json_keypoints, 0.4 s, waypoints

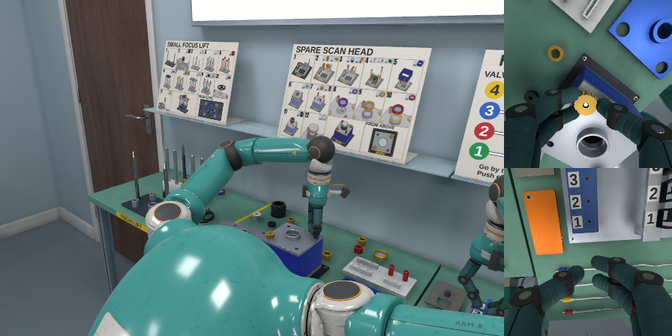R 367 -402 157, 1 0 -100, -1 -100 0, 7, tips 0 -13 146, 12 12 147, -12 12 147. L 440 22 132, 0 0 -100, -82 -57 0, 17, tips 0 17 145, 12 -17 147, -12 -16 147. Base. Camera -383 -443 651, 72 61 -34, 65 -76 0
{"right": {"points": [366.4, -401.7, 276.9, 367.4, -387.9, 156.9, 367.1, -415.2, 156.8], "thumb": [0.0, -12.7, 145.6], "index": [11.5, 11.6, 147.0], "middle": [-11.5, 11.7, 147.0]}, "left": {"points": [439.3, 21.7, 252.4, 424.5, 11.3, 132.4, 454.8, 32.2, 132.5], "thumb": [0.0, 17.3, 144.6], "index": [11.5, -16.9, 146.6], "middle": [-11.5, -16.5, 146.7]}, "base": [0.0, 0.0, 0.000]}

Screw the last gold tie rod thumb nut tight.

{"right": {"points": [366.1, -402.0, 277.0, 367.2, -388.1, 157.1, 366.9, -415.6, 157.0], "thumb": [0.0, -11.9, 145.5], "index": [11.5, 11.1, 147.0], "middle": [-11.5, 12.2, 147.1]}, "left": {"points": [438.7, 22.0, 251.8, 427.9, 25.6, 131.9, 448.3, 18.6, 131.8], "thumb": [0.0, 15.3, 143.6], "index": [11.5, -11.4, 144.7], "middle": [-11.5, -12.1, 145.2]}, "base": [0.0, 0.3, 0.000]}
